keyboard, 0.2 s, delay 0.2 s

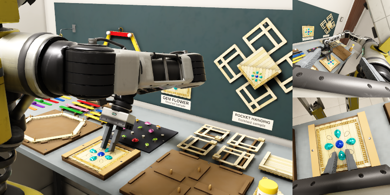R -116 456 845, -29 86 -42, -82 0 57, 24. L -476 54 834, 97 22 -7, -5 -12 -99, 110. Base. Camera 1288, 1 32 95, 100 -2 0

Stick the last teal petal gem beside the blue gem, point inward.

R> r4 z10
